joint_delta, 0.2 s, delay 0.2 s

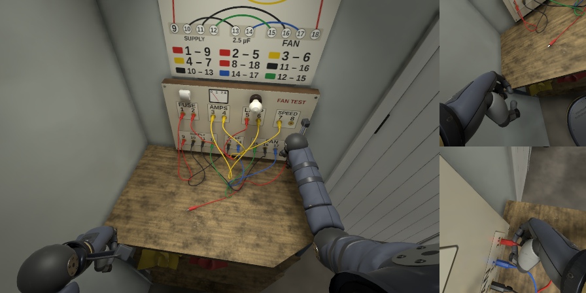R joints 18 18 10 81 -2 -81 126, 577 -466 85, 68 11 -72, -44 -73 -53, 0, tips 13 38 104, 19 53 105, 7 45 63, -10 43 56, -22 42 51. L joints -10 4 -6 139 0 -100 0, 356 196 160, -13 6 -99, -99 10 14, 7, tips 17 -31 106, 18 -63 108, 6 -43 74, -10 -41 66, -22 -39 59. Torso joints 815. Base. Head -18 46. Camera 121 -22 728, 67 -22 -71, -31 -95 0

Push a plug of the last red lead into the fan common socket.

R529509498467505516488501t507515492i503484492m500500500r500499500l501500500 L505498496494496499501501t500500500i500500500m500500500r500500500l500500500
